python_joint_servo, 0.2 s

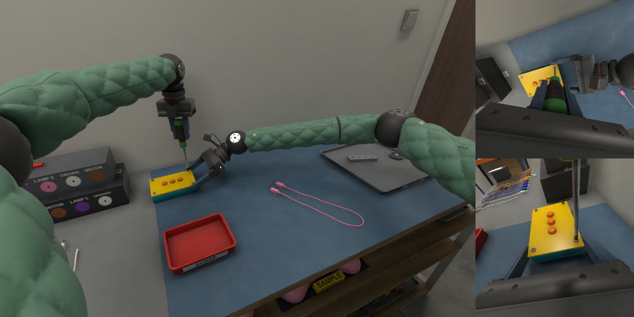R joints 92 35 -99 86 -38 34 -60, 912 23 32, 14 87 -47, 99 -16 0, 100. L joints 112 16 -107 65 113 -89 6, 953 21 183, 0 0 -100, -63 -77 0, 29. Torso joints 456. Base. Camera 267 210 487, 74 -44 -51, -53 -85 -4
right.servo_j([1.597, 0.605, -1.733, 1.508, -0.663, 0.589, -1.050])
right.gripper.move(0.100)
left.servo_j([1.947, 0.278, -1.864, 1.133, 1.971, -1.555, 0.112])
left.gripper.move(0.029)
torso.move(0.456)
base.move(0.000, 0.000, 0.000)

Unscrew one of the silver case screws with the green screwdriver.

right.servo_j([1.595, 0.607, -1.730, 1.508, -0.661, 0.588, -1.053])
right.gripper.move(0.088)
left.servo_j([1.975, 0.266, -1.922, 1.130, 2.014, -1.532, 0.596])
left.gripper.move(0.011)
